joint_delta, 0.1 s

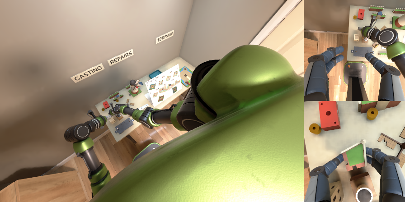R joints -19 23 40 51 -30 69, 647 -10 851, 48 -7 -87, -15 -99 0, 45, tips 0 -31 145, 12 31 147, -12 31 146. L joints -13 -8 132 34 -91 104, 458 83 1146, 43 -1 -90, -2 -100 0, 52, tips 0 35 146, 12 -33 147, -12 -34 147. Torso joints 820. Base. Camera 85 -41 1809, 38 -31 -87, -62 -78 0

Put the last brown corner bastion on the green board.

R500491525480490524485t500512497i500487497m500489498 L491505489489487469501t500500500i500500500m500500500 B500500500
